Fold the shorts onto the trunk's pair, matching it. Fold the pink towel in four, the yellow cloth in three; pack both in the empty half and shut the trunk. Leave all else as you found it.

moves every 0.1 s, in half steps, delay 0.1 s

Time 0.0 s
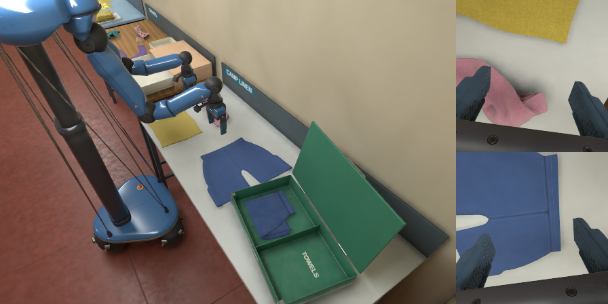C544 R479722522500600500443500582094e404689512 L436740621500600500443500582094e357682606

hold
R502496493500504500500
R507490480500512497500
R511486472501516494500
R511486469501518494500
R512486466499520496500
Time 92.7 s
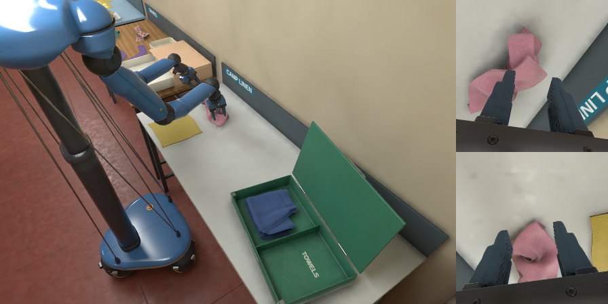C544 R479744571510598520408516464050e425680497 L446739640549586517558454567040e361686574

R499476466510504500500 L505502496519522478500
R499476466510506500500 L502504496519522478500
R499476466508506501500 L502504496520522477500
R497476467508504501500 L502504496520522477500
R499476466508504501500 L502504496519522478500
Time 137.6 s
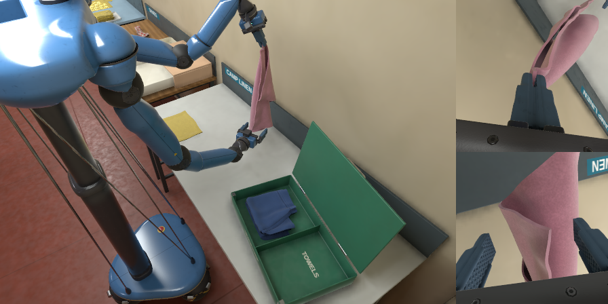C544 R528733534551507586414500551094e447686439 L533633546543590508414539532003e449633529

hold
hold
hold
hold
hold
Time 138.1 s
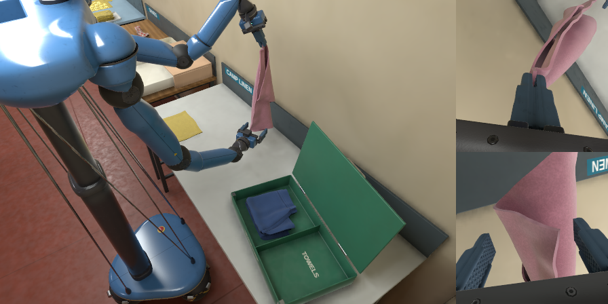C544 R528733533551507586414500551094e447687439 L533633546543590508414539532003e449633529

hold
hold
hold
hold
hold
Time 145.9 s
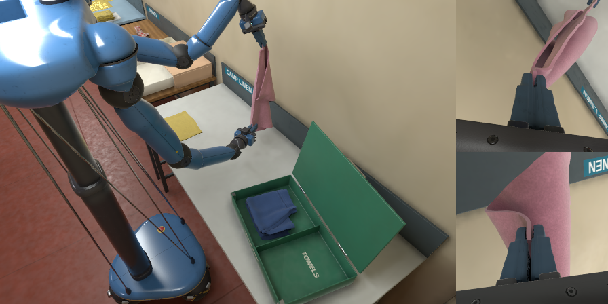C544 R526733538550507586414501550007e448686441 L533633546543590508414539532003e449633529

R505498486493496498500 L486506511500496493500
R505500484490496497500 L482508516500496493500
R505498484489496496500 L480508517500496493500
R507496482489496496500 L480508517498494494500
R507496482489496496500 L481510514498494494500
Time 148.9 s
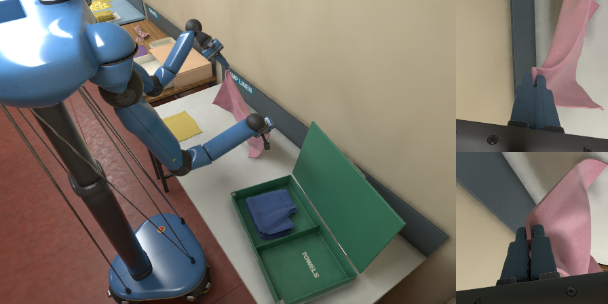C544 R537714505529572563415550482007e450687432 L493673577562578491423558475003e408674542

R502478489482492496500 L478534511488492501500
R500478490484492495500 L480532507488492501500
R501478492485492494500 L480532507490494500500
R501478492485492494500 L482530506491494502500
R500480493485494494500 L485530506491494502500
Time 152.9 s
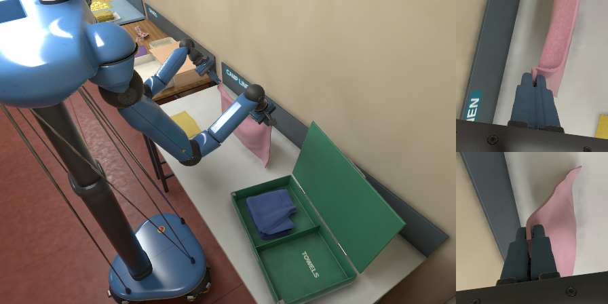C544 R537699500530588538427547450007e458683440 L482696581562577482427547450003e394682539

hold
hold
hold
hold
hold
hold
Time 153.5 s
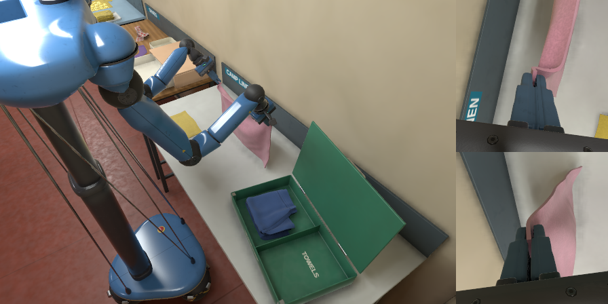C544 R537699500530588538427547450007e458683440 L482696581562577482427547450003e394682539

hold
R499512496500498497500 L497512500502500499500
R501526492 L496526498
R499530488502500496500 L495532496500500497500
R494528489 L494530495502500496500
R492526489503500498500 L491530494
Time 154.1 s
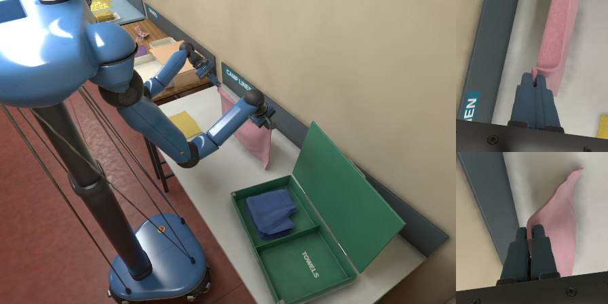C544 R537703499532587539428548450007e456684438 L481701581563576482428548450003e392683537

R489526488 L490528493503498498500
R485526486500500497500 L484528489
R478524484500500497500 L479526486500500497500
R472524479502500496500 L473526480500500497500
R468524477 L468524477
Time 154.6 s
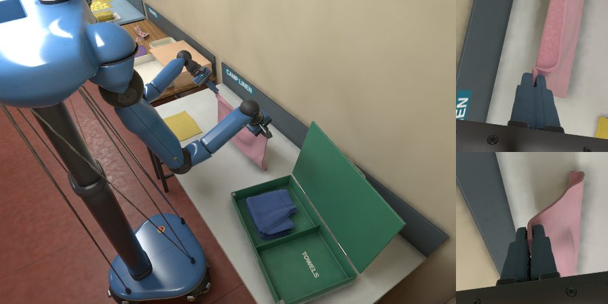C544 R534711495533585540429551451007e449687434 L478709578564575484429550451003e387686531

R464524475502500499500 L464524475503500498500
R462526473502500499500 L461526475
R462530473 L460530473
R461532475498500501500 L460532473498500501500
R461534475498500504500 L461534472497500502500
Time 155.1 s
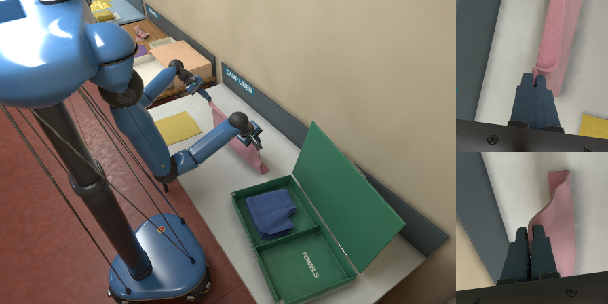C544 R524718489535584541430553452007e436690426 L468717571566574485430552452003e377689522

R460536473498500504500 L460534473497500502500
R460534470497500502500 L458536471498500504500
R460534470497500502500 L458536471498500504500
R458534471498500504500 L458534471498500504500
R458534471498500504500 L458534471498500504500
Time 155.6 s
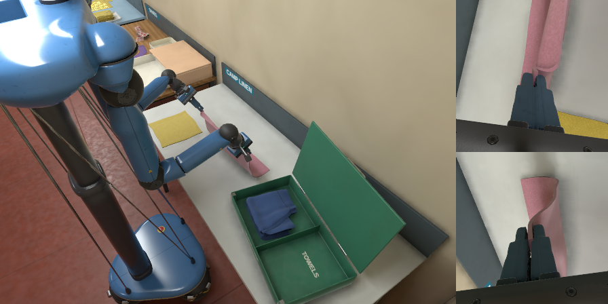C544 R513728481533586539429549450007e425691420 L456727563564575483428549451003e368691512

R458532471496500505500 L458534471496500505500
R461532472495500506500 L460534473496498508500
R462532473493500508500 L461532475497498510500
R462530473494500509500 L462530473497498510500
R465528477494500509500 L464528475496498511500
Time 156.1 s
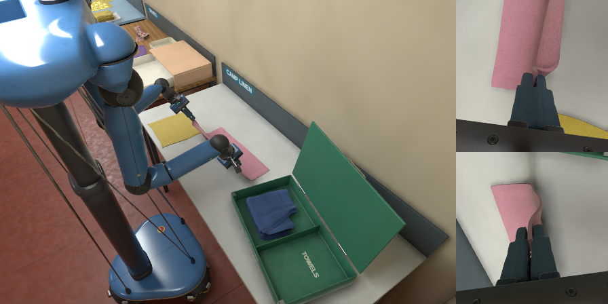C544 R501737473528589536426543449007e415690414 L445736556559578481426544449003e361690503

R465526477493500508500 L465526477496500511500
R468524477495500506500 L468526477497500510500
R470524480496500508500 L469524479497498510500
R473522480496500508500 L471522482497498510500
R474520482495500506500 L474520482499500508500
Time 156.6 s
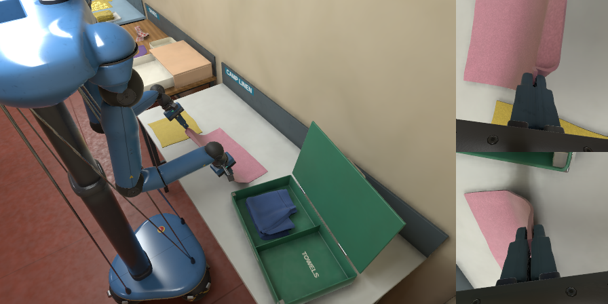C544 R492745467521593531423535447007e409689412 L436743549552583479423535447003e357689497

R477518482496500505500 L475518484498500507500
R477516482496500505500 L475516484498500507500
R477516482496500505500 L477518482498500507500
R479516486496500505500 L479516486499498506500
R487510492 L488508491
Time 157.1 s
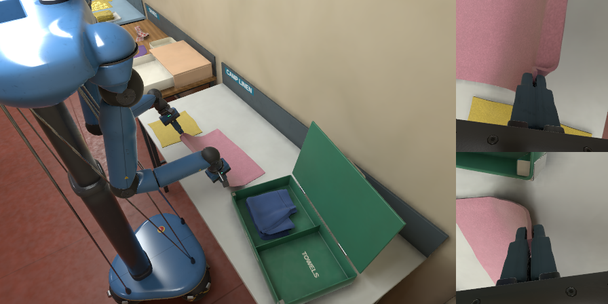C544 R485750462516595528421529446007e405688410 L429749544547586478421529446003e354688493

L496502498500500503500
L500500500
hold
hold
hold
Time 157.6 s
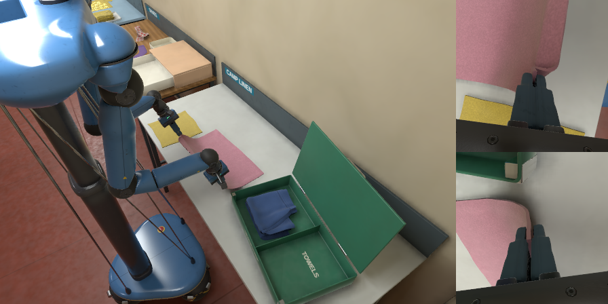C544 R484751461515595527421528445007e404687409 L427750543545586478421527445003e354688493

hold
hold
hold
hold
R503498500 L501498502
R508492504497500502500 L506492505497500502500
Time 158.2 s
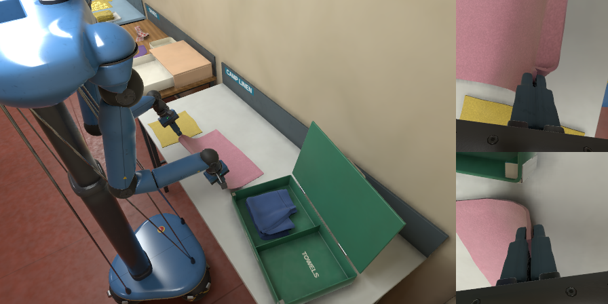C544 R484751461515595527421528445007e404687409 L427750543545586478421527445003e353688493

R514486509496500505500 L514486512495500504500
R521482514495500506500 L519484516494500505500
R522482516495500506500 L520482517495500506500
R523482518496500508500 L522482519493500508500
R525484516494500509500 L523484518492502506500
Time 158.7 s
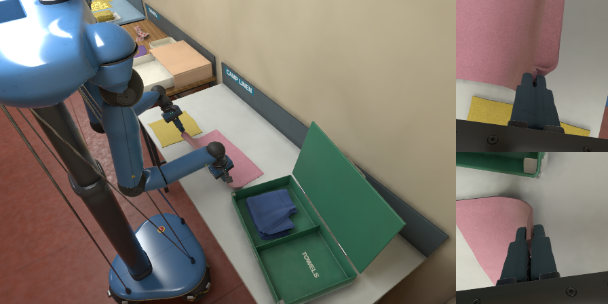C544 R489747464510597523420522445007e411689412 L432746547541587474420521444003e357689498

R529488518494500509500 L527488520490502507500
R531492521493500510500 L530492523492500509500
R534496525493500510500 L534496525490500510500
R538500527491500512500 L538500527490500510500
R542502529491500512500 L540502530490500510500
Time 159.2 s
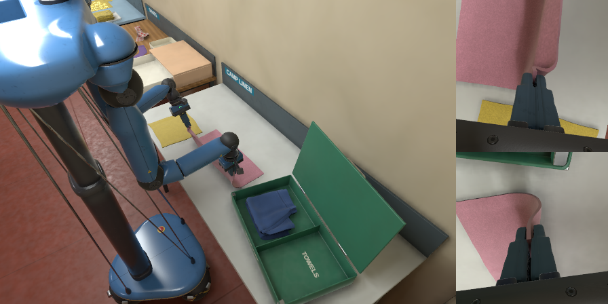C544 R497745470501598517418510444007e425691420 L440744553534587466418510444003e367691510

R543504530491500512500 L540504530490500510500
R542504529491500512500 L540504530490500510500
R540504527491500512500 L540504530490500510500
R538506527493500510500 L538506527490500510500
R534510525494500509500 L534510525493500510500
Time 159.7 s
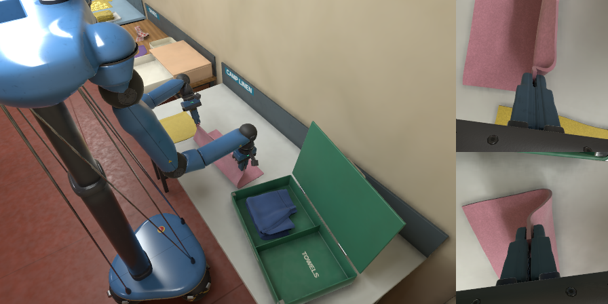C544 R510747479488599508418495443007e448687433 L452745561525586456418495443003e384687529

R532514523494500509500 L531514521494500509500
R530518520493500508500 L527518520496500508500
R526520518495500506500 L524520519496500508500
R523520518496500505500 L523522518495500506500
R521520514496500505500 L519522516496500505500
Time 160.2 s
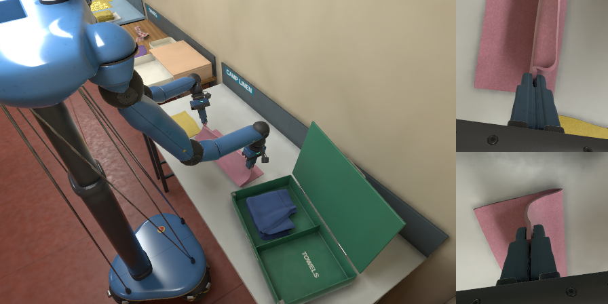C544 R517752484481598503419486444007e459682440 L460750566519586452418486444003e393682538

R520520513496500505500 L517522512498500504500
R517520512498500504500 L517520512498500504500
R514518512498500504500 L514518512498500507500
R509512506 L508510507
hold
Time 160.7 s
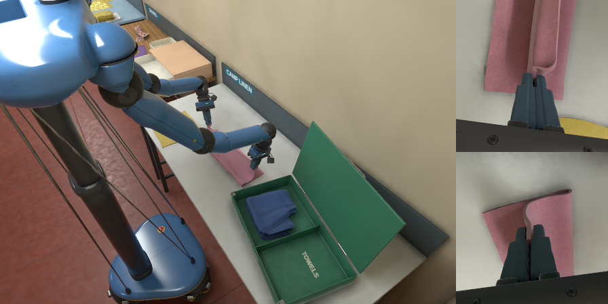C544 R522757488476597501419481444007e470675447 L464756570514585449419480445003e403674547

hold
hold
hold
L500500500
R502502503498500501500 L502504503
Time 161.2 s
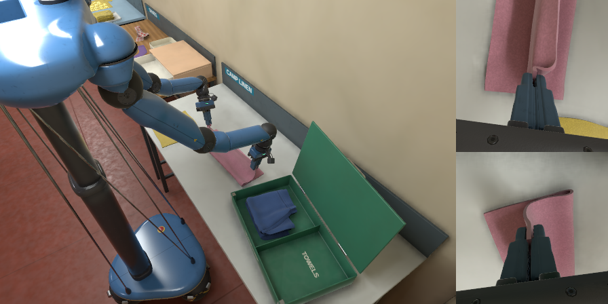C544 R522757488477597501419481444007e471674448 L464756570514585449419481445003e404674548

R508508507497500502500 L508510507497500502500
R509508506 L506510505
R504504502500500503500 L502504503500500503500
L500500500
hold
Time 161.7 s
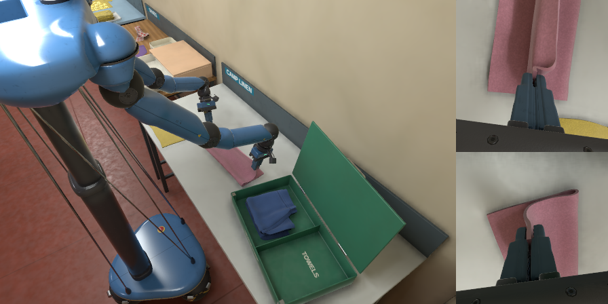C544 R523759489474597499420478444007e475671450 L465758571513584448419478445003e408670552

hold
hold
hold
R501498502 Le495510496
Re492518496 L500498500e491522492
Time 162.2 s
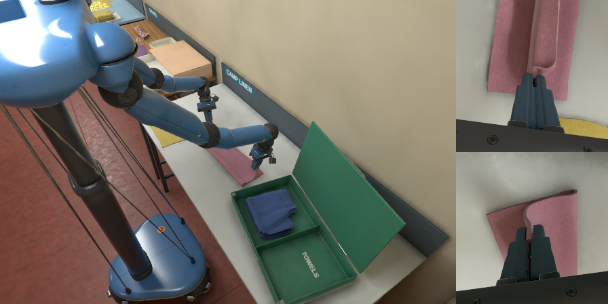C544 R523759489475597500420479444007e475671450 L465758571513585448419479445003e408670552

Re488530494 Le486532488
Re487536492 Le486540488
R499498498e487542492 Le485546486
Re488544494 Le486548488
Re490546493 Le487550490
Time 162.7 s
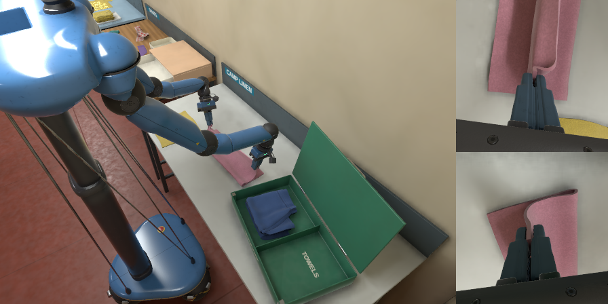C544 R523758489475597500420479444007e472679449 L465758571513585448419479445003e405679548

Re491546494 Le490548490
Re492542496 Le492544493
Re495536496 Le494538495
R499500498e496532498 Le495532496
R499502498e497524500 Le496526498
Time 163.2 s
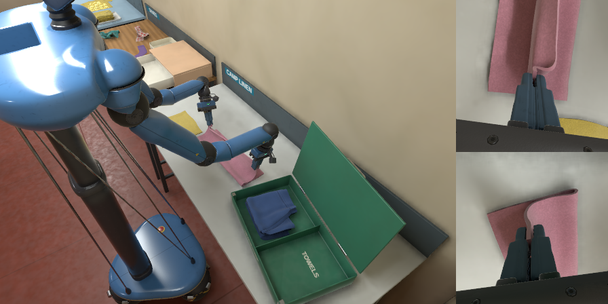C544 R523759489475597500420479444007e470691447 L465758571513585448419479445003e402692546

Re500516500 L498502501
hold
L500500500
hold
R500500500
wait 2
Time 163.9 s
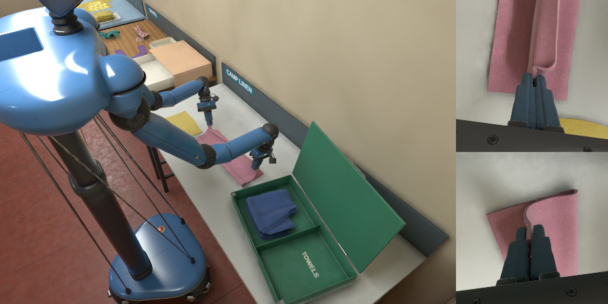C544 R523759489475597500420479444007e470695447 L465758571513584448419479445003e402696545

R504506502498500501500 L502506503498500501500
R510512507495500504500 L508514507496500505500
R513518510495500506500 L513520510496500508500
R517524512496500508500 L516526511494500509500
R516522511496500508500 L513524510496500508500
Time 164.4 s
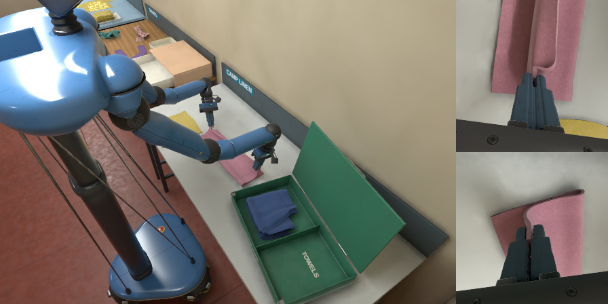C544 R525762490471596497421474445007e474691450 L467761572509583446420474446003e406692549

R512516506495500506500 L509516508496500505500
R509512506495500504500 L508514507496500505500
R506510505497500502500 L508514507498498504500
R504508502 L502508503500500503500
R503504500498500501500 L498502501500500503500
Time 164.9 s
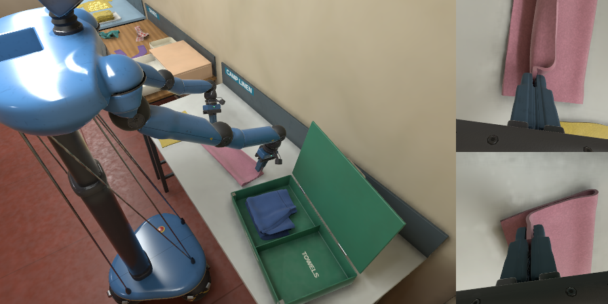C544 R528766492466594493422468446007e486677458 L470766574506582443422468446003e417677560

R500500500e507492502
Re495510496
hold
hold
L499500498
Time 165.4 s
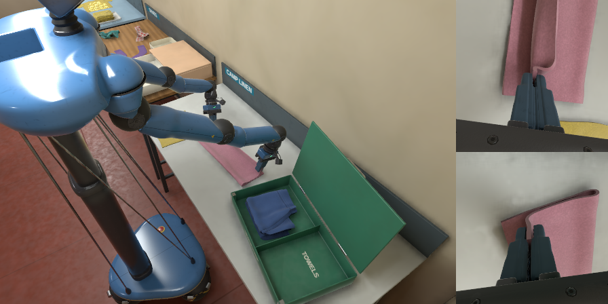C544 R528767492466594492422467446007e488675459 L470766574505582443422467446003e419674562

hold
L500500497
Le501496502
hold
hold
